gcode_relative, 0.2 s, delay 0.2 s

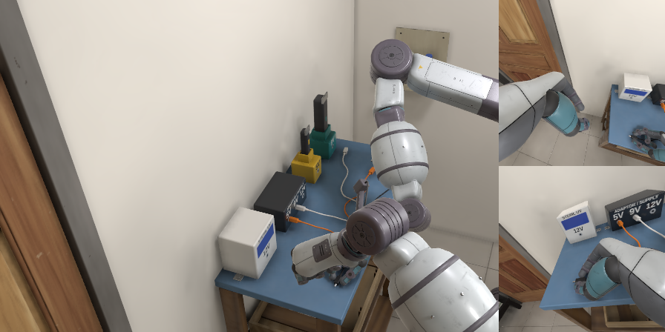R 619 185 15, 25 75 -62, 93 -35 -5, 2, tips 24 42 152, 25 75 154, 9 54 87. L 616 422 295, 2 -42 -91, -91 -38 16, 10, tips 22 -37 153, 23 -79 155, 8 -55 93. Base. Camera 425 1249 1233, 29 -74 -61, -95 -29 -10

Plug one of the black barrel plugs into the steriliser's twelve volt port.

T1 G91 G1 X-1.7 Y-0.6 Z2.0 A0.0 B0.0 C0.0 S9.3
T1 M100 (middle) 0.0 -0.6 2.8
